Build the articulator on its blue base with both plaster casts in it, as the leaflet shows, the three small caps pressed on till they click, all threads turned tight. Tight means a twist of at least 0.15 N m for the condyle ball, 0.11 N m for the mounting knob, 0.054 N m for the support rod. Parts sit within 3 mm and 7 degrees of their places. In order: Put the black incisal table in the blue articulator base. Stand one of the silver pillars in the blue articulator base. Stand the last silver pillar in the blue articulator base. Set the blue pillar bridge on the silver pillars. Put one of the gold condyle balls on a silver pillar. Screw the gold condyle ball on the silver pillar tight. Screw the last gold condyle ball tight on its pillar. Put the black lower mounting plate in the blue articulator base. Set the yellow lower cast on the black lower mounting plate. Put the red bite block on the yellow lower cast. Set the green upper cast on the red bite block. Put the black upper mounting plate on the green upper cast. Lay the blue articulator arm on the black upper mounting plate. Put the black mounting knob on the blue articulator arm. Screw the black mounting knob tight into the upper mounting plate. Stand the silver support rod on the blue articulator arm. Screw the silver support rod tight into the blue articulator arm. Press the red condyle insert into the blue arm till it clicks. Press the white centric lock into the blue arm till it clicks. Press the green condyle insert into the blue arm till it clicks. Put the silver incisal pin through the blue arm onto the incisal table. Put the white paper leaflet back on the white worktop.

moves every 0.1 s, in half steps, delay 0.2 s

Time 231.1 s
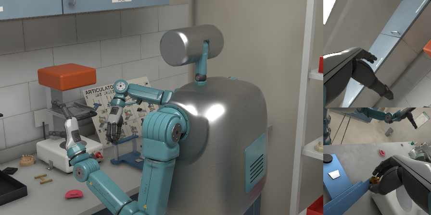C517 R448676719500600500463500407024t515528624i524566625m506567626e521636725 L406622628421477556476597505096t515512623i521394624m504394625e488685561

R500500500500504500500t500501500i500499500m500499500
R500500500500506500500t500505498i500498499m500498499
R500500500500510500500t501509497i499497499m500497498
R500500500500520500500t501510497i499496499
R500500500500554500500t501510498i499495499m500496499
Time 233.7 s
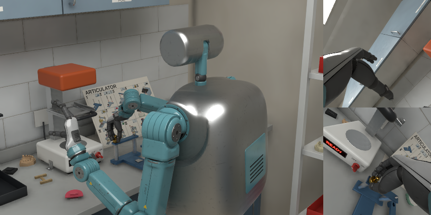C517 R448676719500600500431500573021t515529624i524565626m506564625e531650724 L406622628421477556476597505096t515512623i521394624m504394625e488685561

R501498501499442499500t500497500i499503500m500503500
R501500501499422499500t500497500i500504500m500503500
R501500501499412501500
R500500503499410501500i500501500
R499500501499410501500t500499500
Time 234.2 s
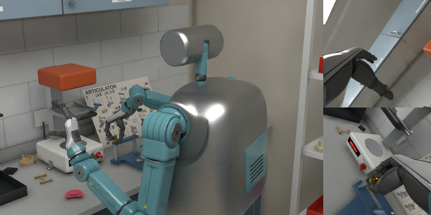C517 R449675719501600501403501523028t515526624i524569626m506568625e540646730 L406622628421477556476597505096t515512623i521394624m504394625e488685561

R499498501497410500500
R499500501499410499500
R500500500500410500500
R500500500500408500500
R500498500499412501500
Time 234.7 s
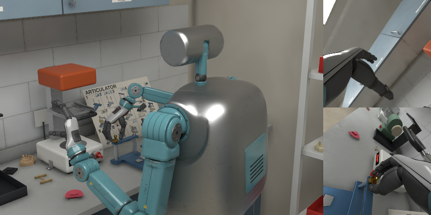C517 R448675719501600500418501443029t515525624i523569626m506569625e536641731 L406622628421477556476597505096t515512623i521394624m504394625e488685561

R499500499499432501500
R499502499500454500500
R500504500501472499500
R501504501501486499500
R501504501
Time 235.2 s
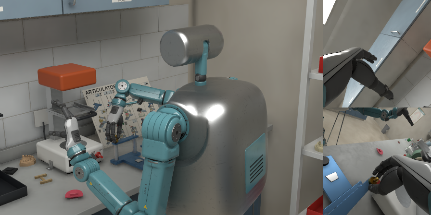C517 R448675719500600499460500408029t515525624i523569626m506569625e522636726 L406622628420477556476597505096t515512623i521394624m504394625e488685561

R500502500501498501500
hold
hold
Rt500503500i500496500m500497500
R499500501500502500500t500505500i500494500m500495500
Ri500494500
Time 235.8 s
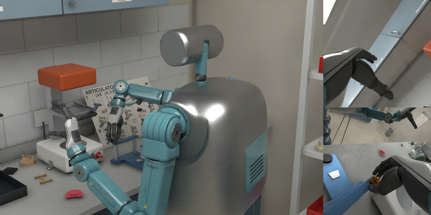C517 R448676719500600500463500407029t515525624i523569626m506569625e521636726 L406622628421477556476597505096t515512623i521394624m504394625e488685561

R500502500500502500500t500504500i500495500m500495500
R500502500500502500500t500501500i500498499m500496500
R500500500500506500500t501503499i500497499m500499499
R500500500499512499500t501507498i500496499m500498499
R500500500500522500500
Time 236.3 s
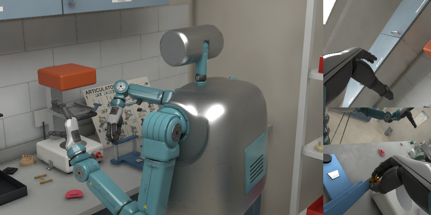C517 R448676719500600500461500408019t515529625i524563626m506563626e522636726 L406622628421477556476597505096t515512623i521394624m504394625e488685561

R500502500500554500500t501507499i499496499m500497499
R501502501500586500500i499496499m500497499
R501500501500600500500t501508498i499495499m500497499
R500502500500604500500t502509498m500496499
R501502499500606500500t502509497i499494498m500495498
